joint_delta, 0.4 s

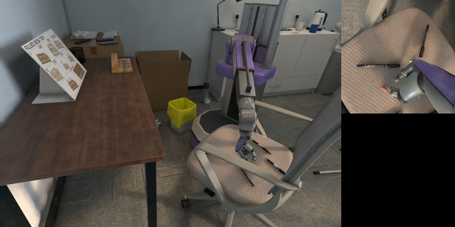R joints -35 74 183 9 -72 103, 564 437 520, -24 68 -70, 23 -66 -72, 2, tips 21 34 123, 21 64 123, 6 36 87, -9 31 78, -19 33 70. Torso joints 423. Base. Camera 1380 673 1229, -61 -60 -52, -71 70 3

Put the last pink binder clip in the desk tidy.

R488492510500508506499t501500500i500500500m500500500r500500500l501500501 B500500500
